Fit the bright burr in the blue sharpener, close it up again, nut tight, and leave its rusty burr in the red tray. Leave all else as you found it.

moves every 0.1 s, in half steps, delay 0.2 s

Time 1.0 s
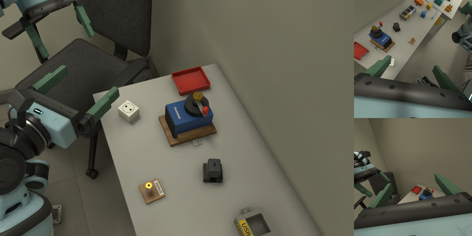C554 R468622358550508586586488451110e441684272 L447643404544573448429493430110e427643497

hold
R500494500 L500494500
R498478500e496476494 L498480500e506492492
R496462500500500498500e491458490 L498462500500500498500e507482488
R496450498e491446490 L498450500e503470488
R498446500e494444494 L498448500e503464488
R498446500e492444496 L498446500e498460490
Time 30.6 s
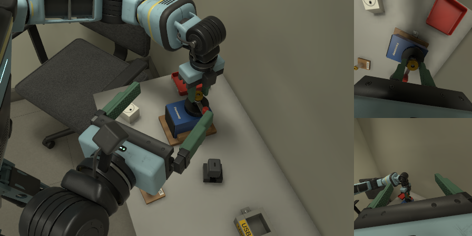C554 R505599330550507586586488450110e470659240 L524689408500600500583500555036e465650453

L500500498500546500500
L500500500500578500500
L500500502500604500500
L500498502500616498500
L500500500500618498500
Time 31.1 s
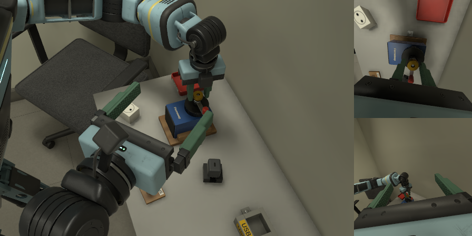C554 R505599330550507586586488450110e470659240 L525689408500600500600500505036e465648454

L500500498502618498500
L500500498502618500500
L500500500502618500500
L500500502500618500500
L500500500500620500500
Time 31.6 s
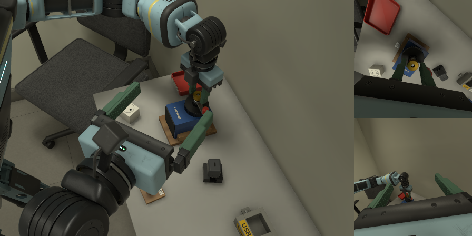C554 R505599330551507586586488450110e470659240 L525689408500600500548500412036e466644455

L500500500500618498500
L500500500500618498500
L500500500502618500500
L500500500502618500500
L500498500500618500500
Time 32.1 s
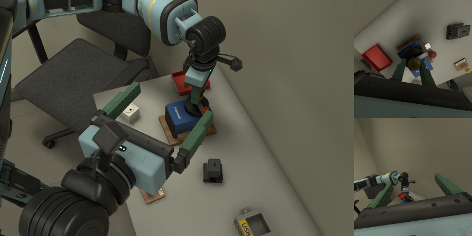C554 R505599330550507586586488450110e470659240 L524690408500600500442500419036e466641456

L500500500500618500500
L500500500500618500500
L500500500500618500500
L500500500500618500500
L500500500502618498500
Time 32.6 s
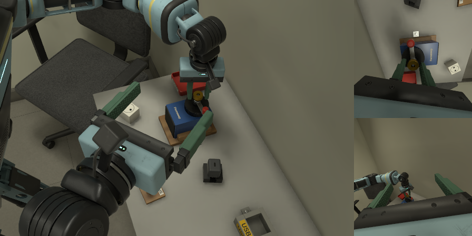C554 R505599330550507586586488450110e470659240 L524689408500600500401500517036e466638457

L500500500502618498500
L500500500500620500500
L500498500500618500500
L500500500502600500500
L500500500502576500476
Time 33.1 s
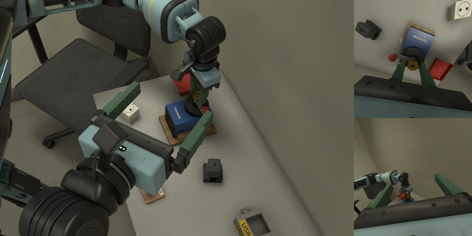C554 R505599330550507586586488450110e470659240 L524689408500600499472501596036e466636457

L500500500500548500500
L500500500500524500500
L500500502500488500500
L500500502500452500500
L500500502500420500500
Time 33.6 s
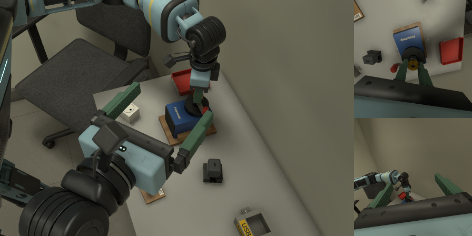C554 R505599330551507586586488450110e470659240 L524689408500600500507500600026e466636457

L500500500498396500500
L500500500498384500500e500500500
L500500500498382500500
L500500500498382500500
L500500500498382500500
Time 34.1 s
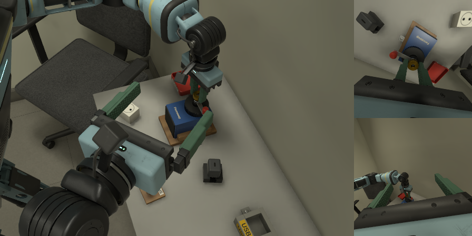C554 R505599330550507586586488450110e470659240 L524689408500600500423500564026e466636457

L500500500498382500500
L500500500498382500500
L500500500498382500500
L502500500498382500500
L502500500500382500500
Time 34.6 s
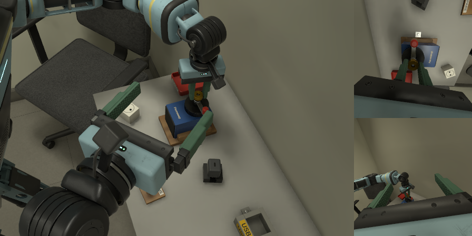C554 R505599330550507586586488450110e470659240 L524689408500600500409500459026e466639456

L502500500500382500500
L502500500500382500500
L502500500500382500500
L502500500498382500500
L502500500498382500500
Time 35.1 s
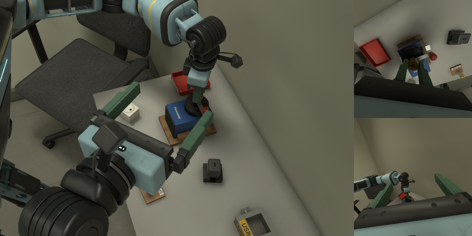C554 R505599330550507586586488450110e470659240 L524689408500600500497500400026e466642455

L502500500498382500500
L502500500498382500500
L502500500498382500500e498506498
L502500500498382500500
L502500502498382500500
